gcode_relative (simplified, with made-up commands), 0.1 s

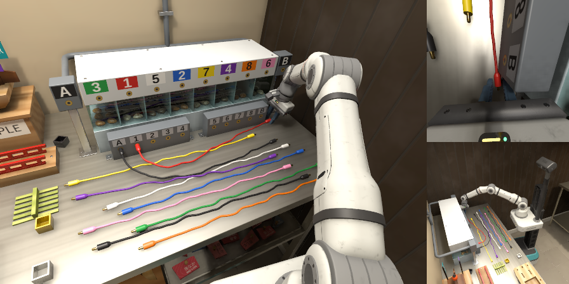R 746 -260 17, 17 13 -98, 92 34 21, 21. Base. Camera -1 259 615, 71 -25 -65, -28 -96 7

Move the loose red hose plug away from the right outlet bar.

G91 G1 X0.1 Y0.1 Z-0.5 A0.0 B0.0 C0.0 S0.1
